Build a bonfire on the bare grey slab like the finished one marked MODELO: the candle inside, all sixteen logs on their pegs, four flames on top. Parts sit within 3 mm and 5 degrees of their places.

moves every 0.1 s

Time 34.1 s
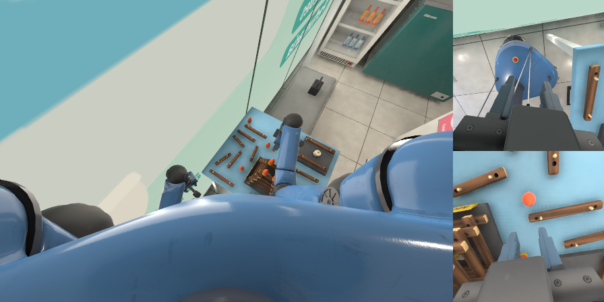C565 R570698342501600500556500583033e556653265 L454700284500600500581500559042e440649206

R439493495
R440494489
R441496483
R443499478
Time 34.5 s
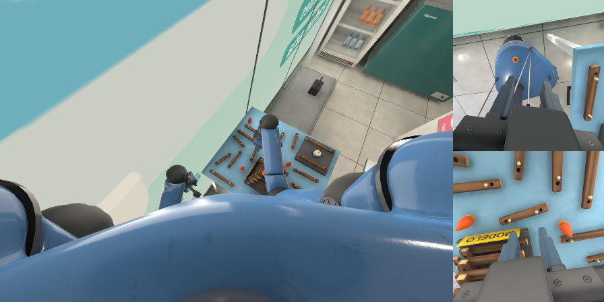C565 R543695338501600500556500583033e552654260 L454700284500600500581500559042e440649206

R445503473
R447508469
R450513466
R453516464
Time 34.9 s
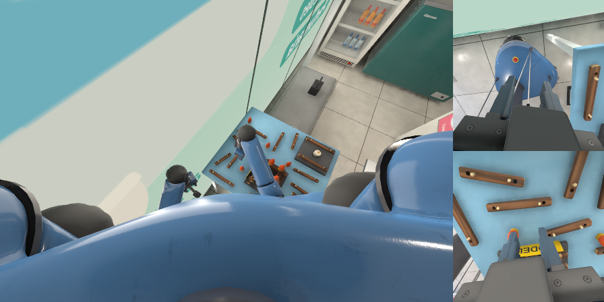C565 R520698325501600500556500583033e551654253 L454700284500600500581500559042e440649206

R455517461
R459517459
R463516460
R470513465
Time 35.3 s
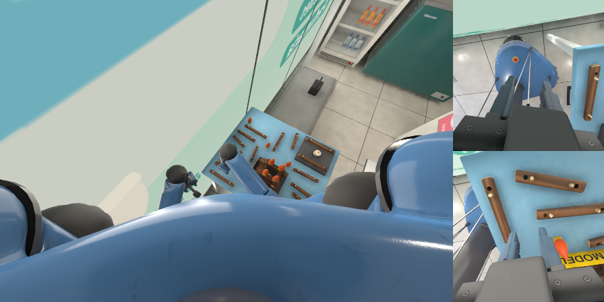C565 R501706307501600500556500583033e554654248 L454700284500600500581500559042e440649206

R478509475
R487506486
R495503495
hold
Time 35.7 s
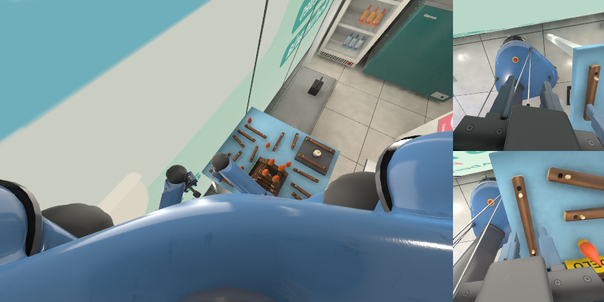C565 R495708300500600500556500583033e554654247 L454700285500600500581500559042e440649206

hold
R501509499
R501517498
R501519499
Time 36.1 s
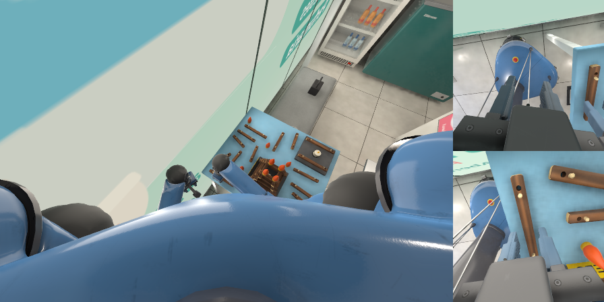C565 R495712299500600499556500583033e555654247 L454700284500600500581500559042e440649206

R501517500
R500512500
R500505500500499500467
R500501500
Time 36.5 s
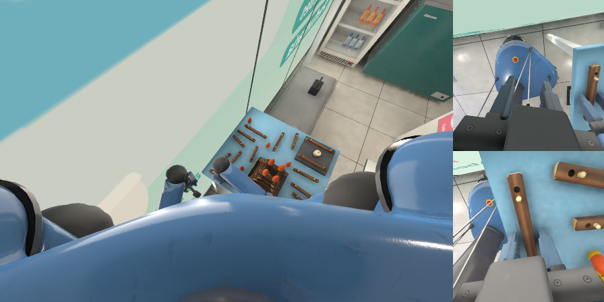C565 R495718299500600499555501583033e555654247 L454700284500600500581500559042e440649206

hold
hold
hold
hold
R500498501
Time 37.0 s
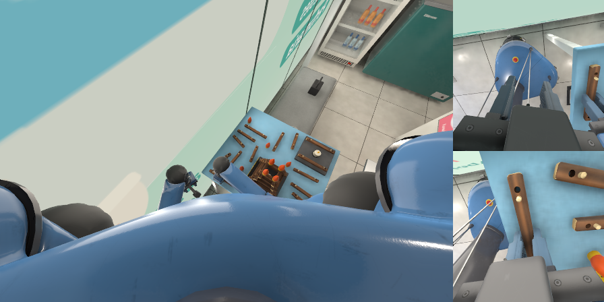C565 R495718299500600499555501583017e555654247 L454700284500600500581500559042e440649206

R501491507500502500500
R504482516500505500500
R508471527500508500500
R513464537500510500500
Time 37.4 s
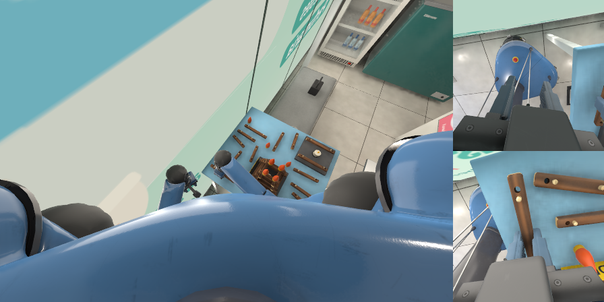C565 R497710307499600499561501579017e552654249 L454700285500600500581500559042e440649206

R520465543500513499500
R526469546501514499500
R533472544502515500500
R539473540504515501500
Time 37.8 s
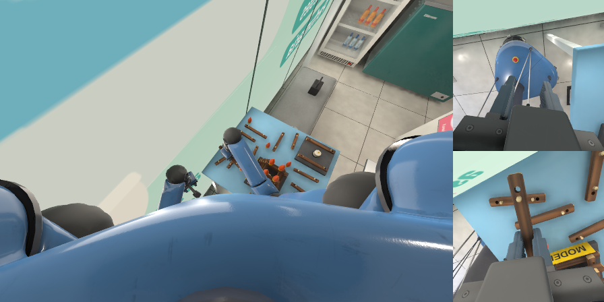C565 R509696326499600500576501565017e548654257 L454700284500600500581500559042e440649206

R544473534507515502500
R548474530509515502500
R551475524509515502500
R554476519508515501500
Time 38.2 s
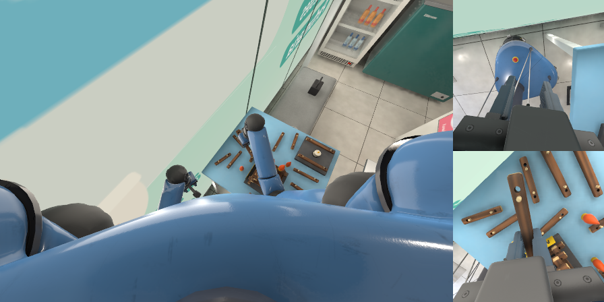C565 R529684339496599513589498545017e550654259 L454700284500600500581500559042e440649206

R557481514505516500500
R560488510501516499500
R562497506500516498500
R562505502500517498500
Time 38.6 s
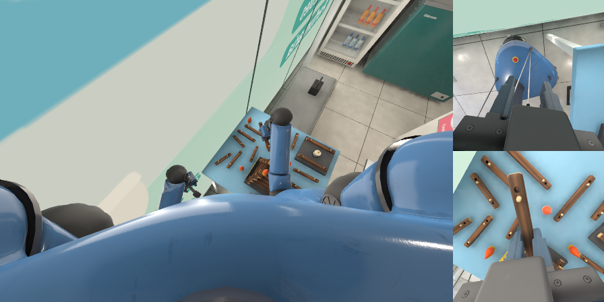C565 R556678344500599517597496523017e553654261 L454700284500600500581500559042e440649206

R561511499498517499500
R561514496496516500500
R560515494494516500500
R559516491492516501500
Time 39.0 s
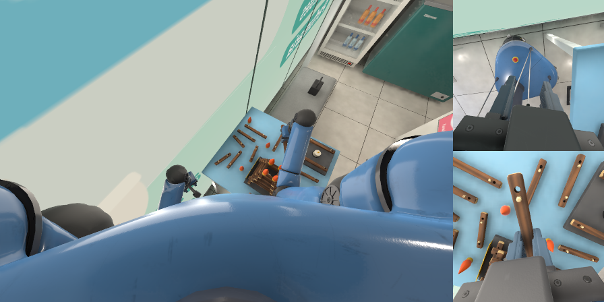C565 R582684342503599511600498498017e558653264 L454700285500600500581500559042e440649206

R559516490491516503500
R559515489492516503500
R559515488495516501500
R559515487498516500500
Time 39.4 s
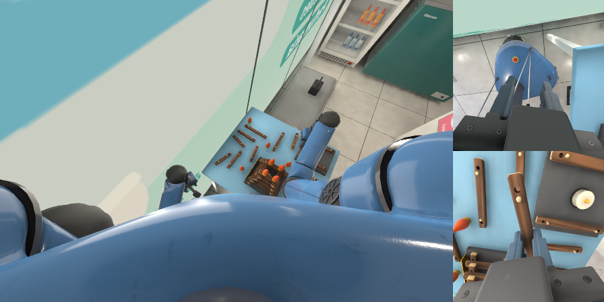C565 R609691337499600500597501474017e568650271 L454700284500600500581500559042e440649206

R559515487500516499500
R557516486500516499500
R552520487500514499500
R546523489500512499500
